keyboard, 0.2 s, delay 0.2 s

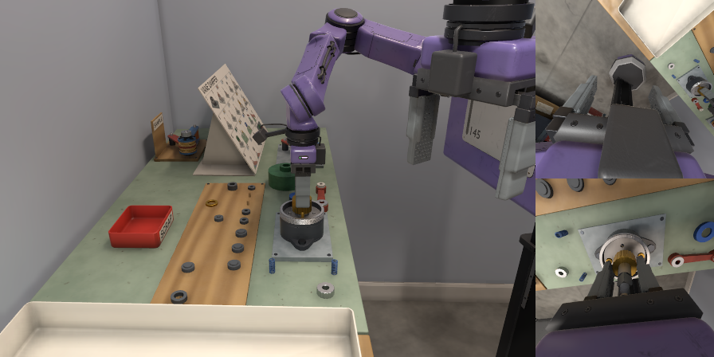R 62 406 818, 0 100 0, 3 0 100, 41. L 189 167 396, 0 100 0, -51 0 86, 94. Base. Camera 500, -1 41 91, 100 3 0

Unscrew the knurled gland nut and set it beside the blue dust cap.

R> q22 x9
